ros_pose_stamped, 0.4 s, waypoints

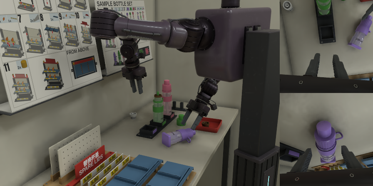R 237 28 75, 10 59 -80, -99 16 0, 66. L 400 209 253, 5 -23 -97, -98 -20 0, 28. Base. Camera -659 1030 632, 75 -59 -28, -63 -78 -3
right_pose: {position: {x: 0.2367, y: 0.0277, z: 0.0753}, orientation: {x: -0.616, y: 0.721, z: 0.205, w: 0.243}}
right_gripper: {position: 0.0664}
left_pose: {position: {x: 0.4001, y: 0.2086, z: 0.2526}, orientation: {x: 0.770, y: -0.628, z: 0.091, w: 0.073}}
left_gripper: {position: 0.0284}
base: {forward: 0.0000, left: 0.0000, turn_left: 0.000}

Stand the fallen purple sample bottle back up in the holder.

right_pose: {position: {x: 0.2373, y: 0.0284, z: 0.0295}, orientation: {x: -0.617, y: 0.720, z: 0.206, w: 0.242}}
left_pose: {position: {x: 0.3999, y: 0.2086, z: 0.2528}, orientation: {x: 0.770, y: -0.628, z: 0.092, w: 0.073}}
base: {forward: -0.0001, left: 0.0000, turn_left: 0.000}
